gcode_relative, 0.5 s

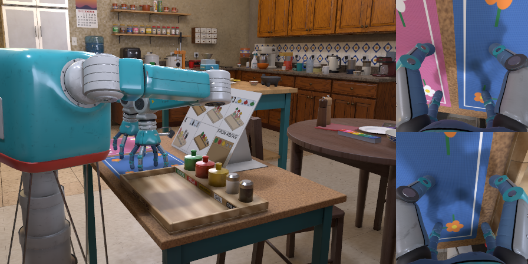R 319 -113 798, -7 -10 -99, -90 -42 11, 104, tips 0 -59 123, 59 0 123, 0 59 123, -59 0 123. L 398 93 799, 3 15 -99, 42 -90 -13, 105, tips 0 59 123, 59 0 123, 0 -59 123, -60 0 123. Base. Camera -464 -1038 1183, 73 65 -21, 67 -74 1

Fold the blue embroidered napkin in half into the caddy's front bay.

T1 G91 G1 X-2.7 Y4.6 Z-0.8 A-0.5 B-1.7 C0.1 S78.7
T1 M100 (thumb) 0.0 12.4 0.3
T1 M100 (index) -13.3 0.0 0.1
T1 M100 (middle) 0.0 -13.4 0.1
T1 M100 (ring) 12.7 0.0 0.1
T2 G91 G1 X-5.0 Y-2.2 Z-0.8 A-0.6 B-1.6 C0.0 S78.6
T2 M100 (thumb) 0.0 -12.4 -0.2
T2 M100 (index) -11.2 0.0 0.1
T2 M100 (middle) 0.0 13.3 0.2
T2 M100 (ring) 13.2 0.0 -0.1
